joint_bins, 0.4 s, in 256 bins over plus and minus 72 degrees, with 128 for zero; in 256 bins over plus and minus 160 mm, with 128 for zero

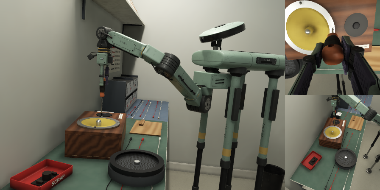R joints -36 124 82 66 61 109 -17, 771 -32 324, 1 0 -100, -35 -94 0, 31. Torso joints 612. Base. Camera 882 1230 462, -25 -96 -15, -97 24 7

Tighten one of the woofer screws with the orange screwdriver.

128 128 128 128 128 128 41 0 128 128 128 128
